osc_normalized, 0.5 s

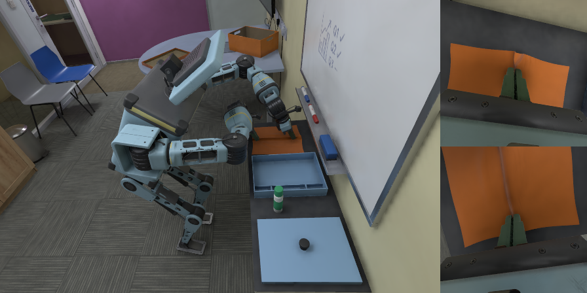R 445 165 16, 43 6 -90, 11 -99 -1, 2. L 629 186 16, 43 4 -90, 11 -99 1, 2. Base. Camera 563 -837 855, -23 72 -65, 97 20 -13

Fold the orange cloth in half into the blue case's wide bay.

[-0.033, -0.089, 0.528, 0.003, -0.002, 0.024, 1.00, -0.040, -0.063, 0.532, -0.002, -0.003, 0.014, 0.98, 0.000, 0.000, 0.000]
